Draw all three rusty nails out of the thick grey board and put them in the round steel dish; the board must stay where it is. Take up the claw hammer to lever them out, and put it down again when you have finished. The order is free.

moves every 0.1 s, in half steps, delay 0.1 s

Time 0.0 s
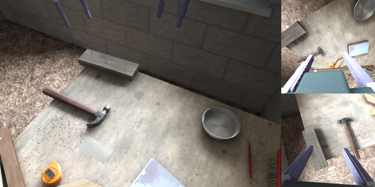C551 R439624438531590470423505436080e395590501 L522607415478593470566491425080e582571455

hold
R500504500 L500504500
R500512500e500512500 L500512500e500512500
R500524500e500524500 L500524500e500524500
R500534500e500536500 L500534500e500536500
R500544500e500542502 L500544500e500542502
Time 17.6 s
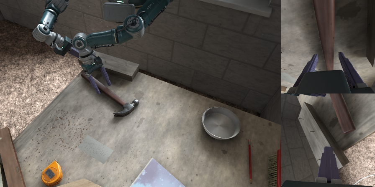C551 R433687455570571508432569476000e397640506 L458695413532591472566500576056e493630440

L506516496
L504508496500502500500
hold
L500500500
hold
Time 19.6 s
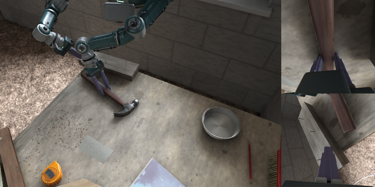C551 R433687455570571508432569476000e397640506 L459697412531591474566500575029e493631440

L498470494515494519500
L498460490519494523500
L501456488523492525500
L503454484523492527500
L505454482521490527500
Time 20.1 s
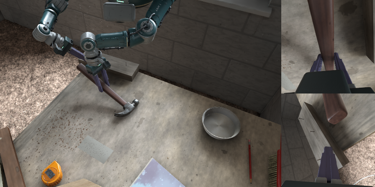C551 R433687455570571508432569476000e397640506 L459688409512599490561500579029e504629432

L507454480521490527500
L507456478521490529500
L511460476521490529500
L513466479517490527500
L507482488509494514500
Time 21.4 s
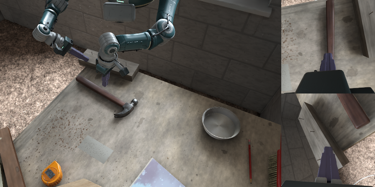C551 R433687455570571508432569476000e397640506 L462674402481598511552500585000e519625425

L500500500500500500540
L500500500500500500540
L502500500500500500533
hold
hold
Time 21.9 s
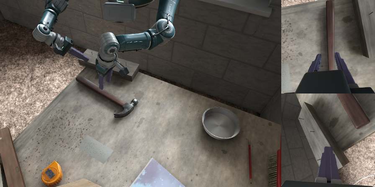C551 R433687455570571508432569476000e397640506 L462674403481598511552500585041e519626425

hold
hold
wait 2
L498504502498500498500
L496508504496500494500
L492516508492502490500
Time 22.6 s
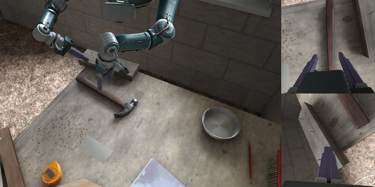C551 R433687455570571508432569476000e397640506 L461675403482598511552500585056e519626425

L487526511489504483500
L483534517485504477500
L481538519483504473500
L483538519483504473500
L483536517483504475500
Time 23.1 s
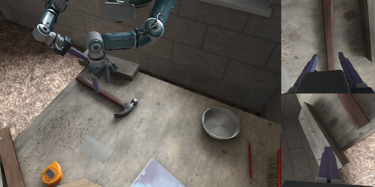C551 R433687455570571508432569476000e397640506 L457683407502600499555500583056e509626428

L485534515485504479500
L492532510489502485500
L498532504492502490500
L502532500
L504530498
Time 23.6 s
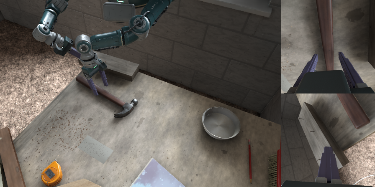C551 R433687455570571508432569476000e397640506 L455692410517598488557500582056e497627435

L504530498
L504524498
L502518496
L502512498
hold
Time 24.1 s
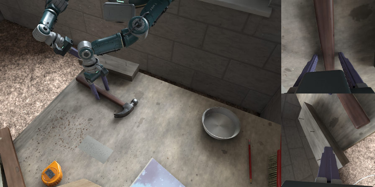C551 R433687455570571508432569476000e397640506 L456699409517598488557500582056e496630437

L502502500
hold
hold
L502502500500500500460
L502502500500500500460
L502502500500500500460
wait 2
L502502500500500498460
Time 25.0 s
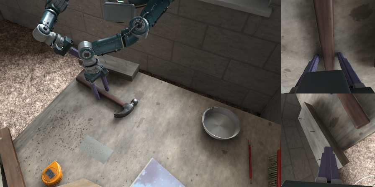C551 R433687455570571508432569476000e397640506 L456699409516598488557500582047e497630437

L500502498500500498462
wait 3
L500502500500500500500
hold
hold
L500496498502498504500
L500488496506498508500
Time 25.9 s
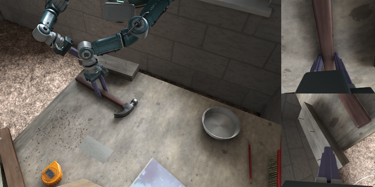C551 R433687455570571508432569476000e397640506 L456699409517598488557500582029e496630437

L500478494509496514500
L498468492511494521500
L498460490515494525500
L501454488519492529500
L503452486519492531500
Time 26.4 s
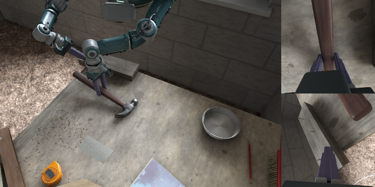C551 R433687455570571508432569476000e397640506 L456692407502600498554501584029e505629431

L505452484519492531500
L507454480519490529500
L509456478519490529500
L513460479517490531500
L517462479515488531500
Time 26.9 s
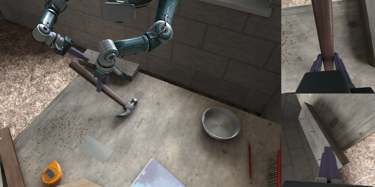C551 R433687455570571508432569476000e397640506 L457679403473595514547500588029e518628426

L519462477515488531500
L523464475515488531500
L525468475515488531500
L529470475513488531500
L531474477511488531500
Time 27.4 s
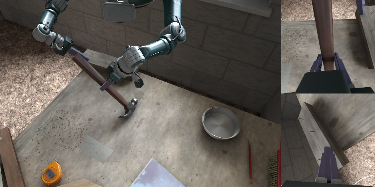C551 R433687455570571508432569476000e397640506 L463669396444580521537501593029e531629426

L533476477511488531500
L535478478511486531500
L537482480511486531500
L541486482509488530500
L543490484509488530500
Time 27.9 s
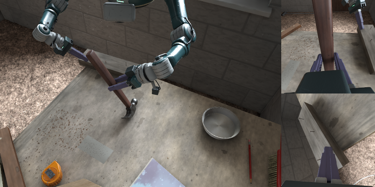C551 R433687455570571508432569476000e397640506 L471662390420557520525501597029e542633429

L543494486507486530500
L543496488507486528500
L541500490505488526500
L534504494503490520500
L524506497501492514500
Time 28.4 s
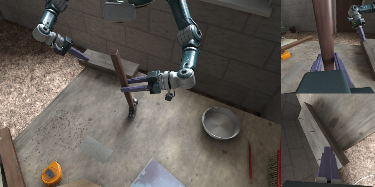C551 R433687455570571508432569476000e397640506 L483658386405529512513500599029e548637434

L516508499502496508500
L508508500500498502500
hold
hold
L500500500500500500500
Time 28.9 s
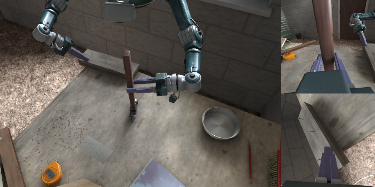C551 R433687455570571508432569476000e397640506 L487658386402519508508500600029e550639436

hold
hold
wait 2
L500500500500500500540
L500500500500500500540
L500500500500500500540
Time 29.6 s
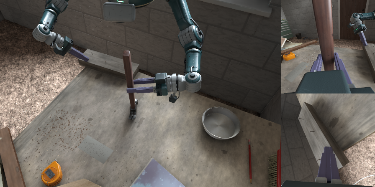C551 R433687455570571508432569476000e397640506 L487658386402519508508500600029e550639436

L500500500500500500540
L500500500500500500533
hold
hold
hold
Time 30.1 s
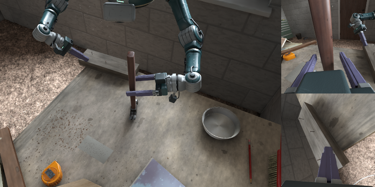C551 R433687455570571508432569476000e397640506 L487658386402519508508500600062e550639436

hold
hold
L500502500500500498500
L500502500500502496500e508488498
Le514480495
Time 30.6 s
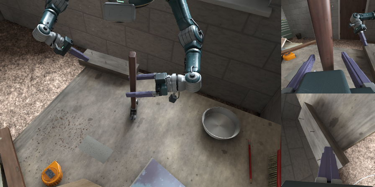C551 R433687455570571508432569476000e397640506 L487658386402520508508500600072e550639436

Le514482497
Le514484497
Le514482497
Le510482496
Le508482496
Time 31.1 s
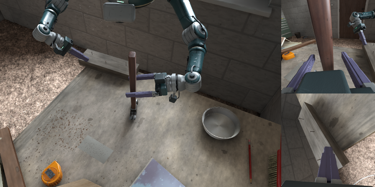C551 R433687455570571508432569476000e397641506 L487658386403521508509500600072e554634434

L500500500e508482496
L500502500500498500500e512486499
L498506500500494500500e516494507
L498508498500488500500
L496508498500480502500
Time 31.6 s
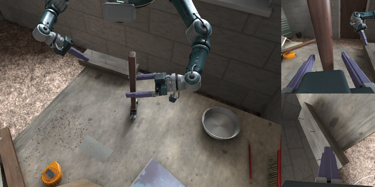C551 R433687455570571508432569476000e397640506 L487658386402521506507500600072e557630434

L496506496500474502500
L494506494500468502500
L492506490500464502500
L491504488500462502500
L491502484498462502500
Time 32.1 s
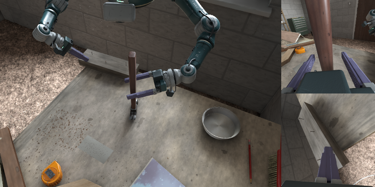C551 R433687455570571508432569476000e397640506 L485660384404520481481500598072e567630442

L491502482498462502500
L491504482498460504500
L491504480498462504500
L495502478498462502500
L497500476498462502500
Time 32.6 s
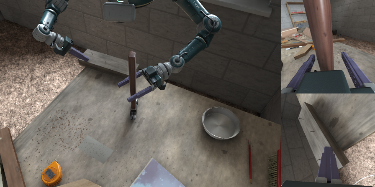C551 R433687455570571508432569476000e397640506 L482661380416517449448500585072e570635449

L499502476498460502500
L503502474498460502500
L507502474498462502500
L509500476498462502500
L511500476498462502500
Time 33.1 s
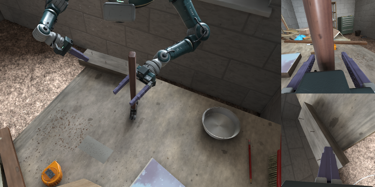C551 R433687455570571508432569476000e397640506 L482661374436515424424500564072e562648455

L513500477498462502500e441542521
L515500477496462502500e435538519
L519500475496460502500e429532519
L519502475498462500500
L517502477498468500500
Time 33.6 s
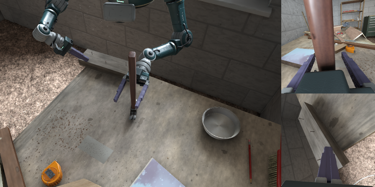C551 R433687455570571508432569476000e397640506 L486662367470512405405500530072e545659461

L515500481498474500500
L511500486498482500500
L506500492498488500500
hold
hold
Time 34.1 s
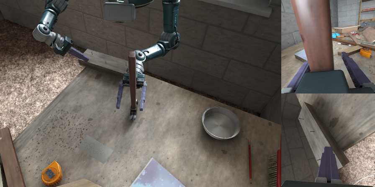C551 R433687455570571508432569476000e397640506 L489662362491510401400500509072e533661462

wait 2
L500500500500500500460
L500500500500500500460
L500500500500500500460
hold
L500500500500500500460
L502500500500500500460
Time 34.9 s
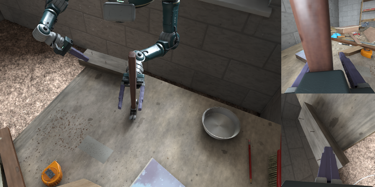C551 R433687455570571508432569476000e397640506 L489662362491510401400500509056e533661462

L502500500500500500460
L500500500500500500462
hold
hold
hold
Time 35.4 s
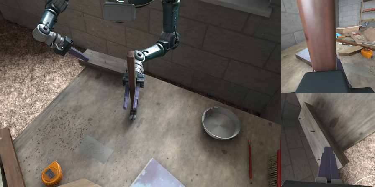C551 R433687455570571508432569476000e397640506 L490662362491510401400500509022e533661462

hold
L500486500
L500470500
L500448498
L500432500502502500500
L496430506502508500500
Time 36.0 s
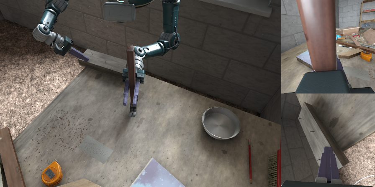C551 R433687455570571507432569476000e397640505 L489654363491510401400500509021e533661461

L491438512504514500500
L487456519506522500500
L483476525506528498500e553484482
L478492533506532496500e563480487
L476502539508536496500
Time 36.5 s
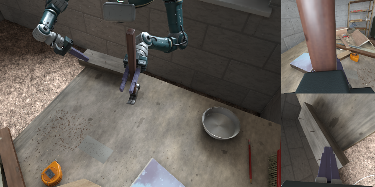C551 R433687455570571508432569476000e397640506 L486643368473514405404500527021e541658456

L476506541510538496500
L476506543510538494500
L476504547508538494500
L476504547508538494500
L478506549508538492500
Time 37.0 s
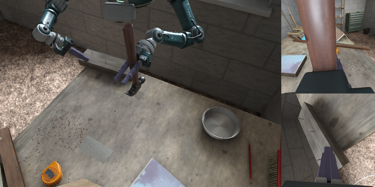C551 R433687455570571508432569476000e397640506 L479645380444522420418500558021e558650454

L480506551508538492500
L479508555508538492500
L479508557508538490500
L481506559506538490500
L483506559504538490500
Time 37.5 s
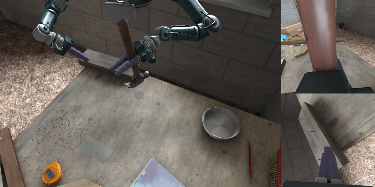C551 R433687455570571508432569476000e397640506 L473647395422530445443500582021e570636450

L485506561504538490500
L489506566505538488500
L493508566505538488500
L493508566505536488500
L495506566503536488500
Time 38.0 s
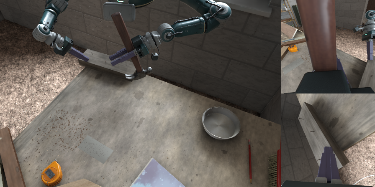C551 R433687455570571508432569476000e397640506 L470649412411538475473500596021e575620445

L495506568503538488500
L497506570501538488500
L499504572500538490500
L503506570500538490500
L505508570499538488500
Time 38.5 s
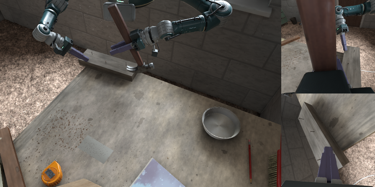C551 R433687455570571508432569476000e397640506 L468651431411545506507500600021e575617444

L509508570497536488500
L511508569497536488500
L509514558499532488500
L508518548496526490500
L504526536496518490500
